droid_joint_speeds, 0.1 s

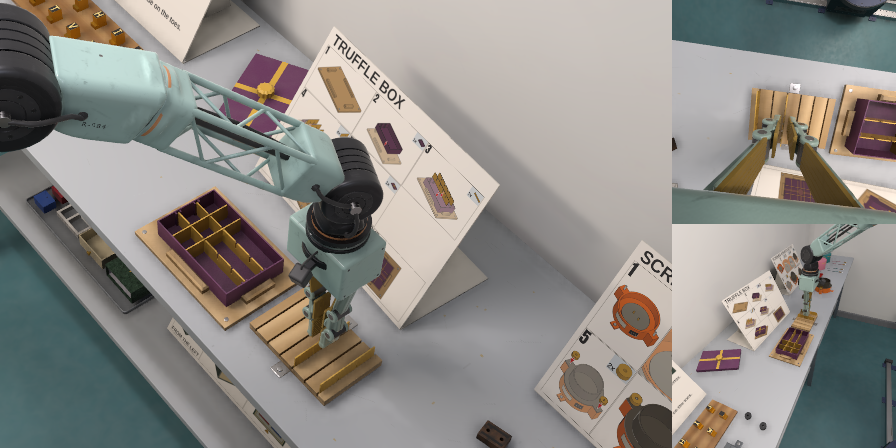R joints 26 57 70 0 53 -25, 903 -423 71, -1 0 -100, 1 100 0, 14. Torso joints 167. Camera 188 -1094 1491, 47 44 -77, 75 -66 8

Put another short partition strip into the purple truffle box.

[0.00, 0.05, 0.00, 0.00, -0.04, 0.00, 0.92, 0.000]
